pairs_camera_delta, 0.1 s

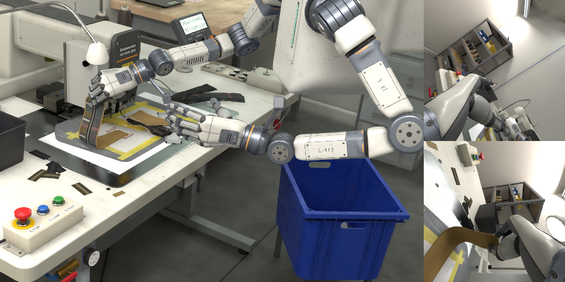R -331 -104 1695, -76 47 45, -46 10 -88, 0, tips 15 36 124, 17 49 125, 6 44 67, -10 42 60, -21 41 54. L -41 -80 1361, -58 -52 63, 79 -17 59, 96, tips 15 12 123, 21 -106 124, 4 -106 125, -13 -107 122, -28 -104 102. Camera 813, 9 -89 -44

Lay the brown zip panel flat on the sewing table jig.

R: position x=-21 y=+36 z=-16 rotation rx=+2.7 ry=+0.6 rz=-1.6 thumb thumb_x=+0 thumb_y=+6 thumb_z=-2 index index_x=+1 index_y=-7 index_z=-3 middle middle_x=+0 middle_y=+0 middle_z=+0 ring ring_x=-1 ring_y=+0 ring_z=+0 little little_x=+0 little_y=+0 little_z=+1
